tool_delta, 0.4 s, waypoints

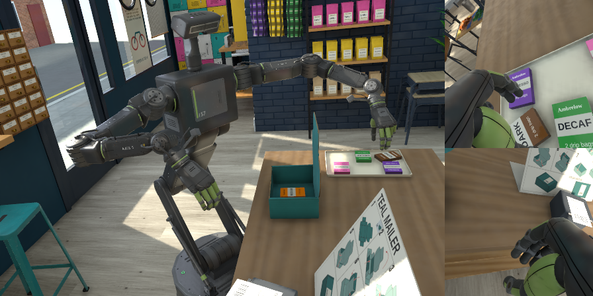R -105 566 925, 14 98 15, 70 1 -72, 26, tips 15 27 125, 21 67 126, 4 67 126, -12 67 121, -27 70 109. L 556 623 1321, 0 100 1, -7 -1 100, 72, tips 15 -3 124, 24 -91 126, 6 -90 125, -10 -40 66, -21 -39 60. Base. Camera 1523, -5 40 92, 99 12 0

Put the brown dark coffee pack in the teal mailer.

R500500500500500500499t500500500i500500500m500500500r500501500l500500500 L459493502500499489499t500501500i500500500m500499500r500500499l500500500 B500500500
